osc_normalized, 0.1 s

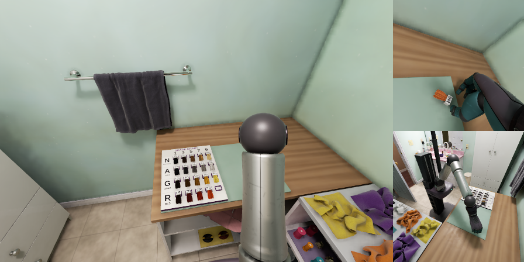R 633 -256 53, 0 0 -100, 81 -59 0, 17, tips 15 24 125, 15 69 125, 6 44 74, -10 40 66, -22 39 59. Base. Camera 29 146 639, 79 -6 -61, -7 -100 0

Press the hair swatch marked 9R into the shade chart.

[0.000, 0.000, 0.000, 0.000, 0.000, 0.000, 0.65, 0.000, 0.000, 0.000, 0.000, 0.000, 0.000, 0.000, 0.000, 0.000, 0.000, 0.000, 0.000, 0.000, 0.000, 0.000, 0.000, 0.000, 0.000]
